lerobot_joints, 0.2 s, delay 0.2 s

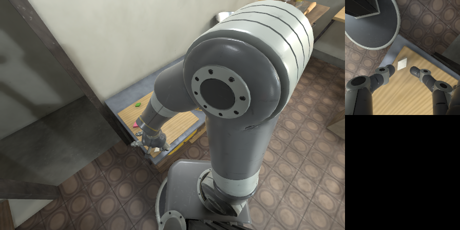R joints -49 13 4 143 -8 28 -29, 253 265 66, 0 2 -100, 24 97 2, 33, tips 0 -29 176, 30 124 157, 0 27 178, -30 125 157. Torso joints 728. Camera 9 161 784, 53 4 -84, 7 -100 0
{"j1.pos": -49.1, "j2.pos": 12.7, "j3.pos": 4.4, "j4.pos": 142.5, "j5.pos": -7.9, "j6.pos": 27.8, "j7.pos": -29.1, "grip.pos": 21, "thumb_x.pos": 0.0, "thumb_y.pos": -29.0, "thumb_z.pos": 175.6, "index_x.pos": 30.3, "index_y.pos": 124.3, "index_z.pos": 157.2, "middle_x.pos": 0.0, "middle_y.pos": 27.0, "middle_z.pos": 177.8, "ring_x.pos": -30.3, "ring_y.pos": 124.5, "ring_z.pos": 157.0, "t1.pos": 728.4}

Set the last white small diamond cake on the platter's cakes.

{"j1.pos": -49.6, "j2.pos": 17.2, "j3.pos": 3.9, "j4.pos": 143.0, "j5.pos": -7.3, "j6.pos": 22.0, "j7.pos": -26.4, "grip.pos": 22, "thumb_x.pos": 0.0, "thumb_y.pos": -29.9, "thumb_z.pos": 175.3, "index_x.pos": 30.3, "index_y.pos": 124.3, "index_z.pos": 157.1, "middle_x.pos": 0.0, "middle_y.pos": 27.9, "middle_z.pos": 177.6, "ring_x.pos": -30.3, "ring_y.pos": 124.2, "ring_z.pos": 157.3, "t1.pos": 728.5}
